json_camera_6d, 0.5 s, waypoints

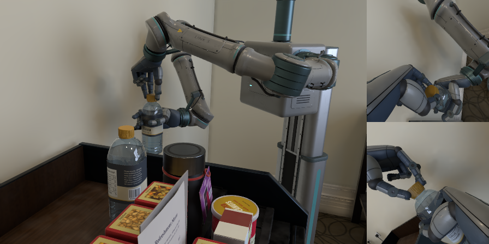R -118 -5 983, -44 28 -85, -89 -24 38, 29, tips 14 24 120, 20 79 123, 3 56 121, -12 70 119, -28 93 103. L -100 -83 994, -3 96 26, 48 24 -84, 21, tips 28 -29 121, 23 -68 123, 4 -62 121, -8 -29 64, -16 -31 56. Camera 447, 2 -96 -28
{"right": {"position": [-0.118, -0.005, 0.983], "rotation": [0.093, -0.929, -0.358, -0.894, -0.237, 0.381], "gripper": 0.029, "thumb": [0.014, 0.024, 0.120], "index": [0.020, 0.079, 0.123], "middle": [0.003, 0.056, 0.121], "ring": [-0.012, 0.070, 0.119], "little": [-0.028, 0.093, 0.103]}, "left": {"position": [-0.100, -0.083, 0.994], "rotation": [0.878, -0.103, 0.468, 0.478, 0.241, -0.844], "gripper": 0.021, "thumb": [0.028, -0.029, 0.121], "index": [0.023, -0.068, 0.123], "middle": [0.004, -0.062, 0.121], "ring": [-0.008, -0.029, 0.064], "little": [-0.016, -0.031, 0.056]}}

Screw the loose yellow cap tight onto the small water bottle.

{"right": {"position": [-0.117, -0.006, 0.983], "rotation": [0.093, -0.929, -0.358, -0.894, -0.237, 0.381], "gripper": 0.014, "thumb": [0.016, 0.040, 0.117], "index": [0.020, 0.076, 0.123], "middle": [0.005, 0.041, 0.114], "ring": [-0.012, 0.070, 0.119], "little": [-0.028, 0.093, 0.103]}, "left": {"position": [-0.098, -0.083, 0.993], "rotation": [0.874, -0.105, 0.475, 0.486, 0.240, -0.840], "gripper": 0.007, "thumb": [0.009, -0.059, 0.106], "index": [0.021, -0.045, 0.117], "middle": [0.006, -0.054, 0.117], "ring": [-0.008, -0.028, 0.063], "little": [-0.016, -0.031, 0.058]}}
